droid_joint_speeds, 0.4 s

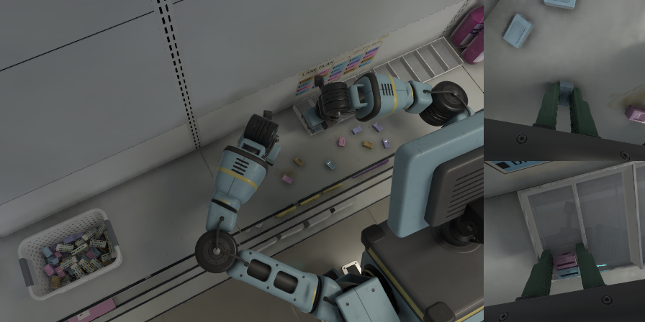R joints 114 2 -79 75 -102 98 -110, 544 43 1018, 16 0 -99, 2 -100 0, 31. L joints 122 48 -90 100 -84 95 -3, 514 255 1016, 0 0 -100, -82 -57 0, 16. Torso joints 428. Base. Camera 177 485 2136, 30 -16 -94, -44 -90 1

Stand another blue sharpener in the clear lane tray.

[0.15, 0.00, 0.10, -0.01, 0.10, 0.10, -0.07, 0.72, 0.07, -0.05, 0.15, -0.08, 0.28, 0.10, 0.13, 0.89, 0.000, 0.000, 0.000, 0.000]
